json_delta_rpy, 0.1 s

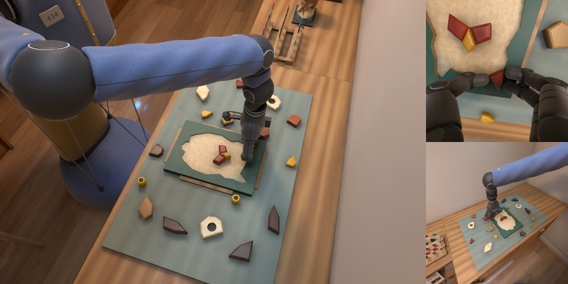R 815 -31 35, 0 0 -100, -29 96 0, 29, tips 0 -27 159, 15 25 160, -15 25 160. Base. Camera 980 -578 893, -26 49 -83, 88 47 0

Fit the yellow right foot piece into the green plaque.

{"arm": {"position": {"x": -0.1, "y": -0.2, "z": 2.3}}}
